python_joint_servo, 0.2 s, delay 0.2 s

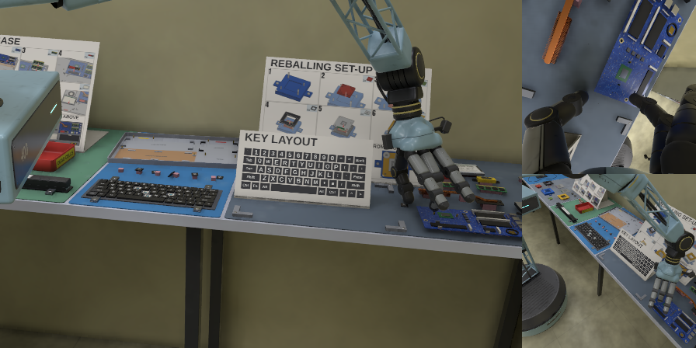R joints -20 68 13 62 140 -51 -49, 884 324 40, 21 -23 -95, 13 -95 27, 71, tips 0 -48 176, 30 124 157, 0 46 178, -30 125 157. Torso joints 539. Camera 330 -729 501, 18 92 -35, 98 -17 6
arm.servo_j([-0.354, 1.194, 0.231, 1.088, 2.448, -0.893, -0.852])
arm.gripper.move(0.071)
arm.move_thumb(0.000, -0.048, 0.176)
arm.move_index(0.030, 0.124, 0.157)
arm.move_middle(0.000, 0.046, 0.178)
arm.move_ring(-0.030, 0.125, 0.157)
torso.move(0.539)

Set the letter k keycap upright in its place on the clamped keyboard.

arm.servo_j([-0.346, 1.189, 0.244, 1.084, 2.464, -0.909, -0.845])
arm.gripper.move(0.067)
arm.move_thumb(0.000, -0.045, 0.170)
arm.move_index(0.030, 0.125, 0.157)
arm.move_middle(0.000, 0.042, 0.172)
